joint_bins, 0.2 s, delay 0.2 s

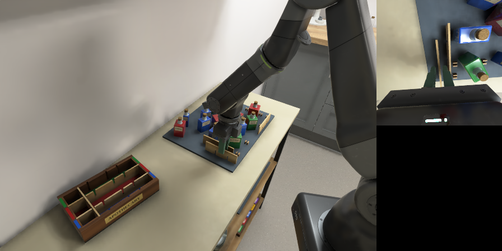R joints 31 43 101 0 36 -6, 391 -278 53, 0 0 -100, -44 -90 0, 16. Torso joints 470. Base. Camera 432 375 638, 10 -79 -61, -99 -16 4

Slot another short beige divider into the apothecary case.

128 128 128 128 128 128 6 128 128 128 128
